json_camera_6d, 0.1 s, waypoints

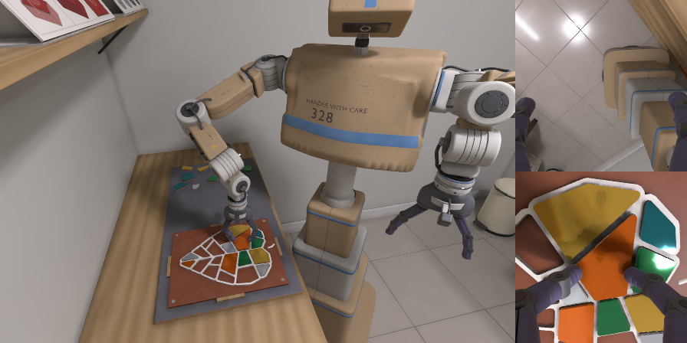R -57 226 943, 3 83 55, 100 0 -5, 40, tips 0 -27 146, 0 30 147. L 370 151 606, 3 84 55, -87 -25 42, 126, tips 0 75 146, 0 -74 147. Base. Camera 753, -3 -84 -55
{"right": {"position": [-0.057, 0.226, 0.943], "rotation": [0.040, -0.551, 0.834, 0.999, -0.003, -0.050], "gripper": 0.040, "thumb": [0.000, -0.027, 0.146], "index": [0.000, 0.030, 0.147]}, "left": {"position": [0.370, 0.151, 0.606], "rotation": [-0.486, 0.492, -0.723, -0.874, -0.246, 0.420], "gripper": 0.126, "thumb": [0.000, 0.075, 0.146], "index": [0.000, -0.074, 0.147]}, "base": [0.000, 0.000, 0.000]}

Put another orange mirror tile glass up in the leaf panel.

{"right": {"position": [-0.057, 0.229, 0.945], "rotation": [0.026, -0.547, 0.837, 0.999, -0.010, -0.037], "gripper": 0.025, "thumb": [0.000, -0.015, 0.142], "index": [0.000, 0.013, 0.142]}, "left": {"position": [0.369, 0.151, 0.606], "rotation": [-0.486, 0.491, -0.723, -0.874, -0.246, 0.420], "gripper": 0.126, "thumb": [0.000, 0.075, 0.146], "index": [0.000, -0.074, 0.147]}, "base": [0.000, 0.000, 0.001]}
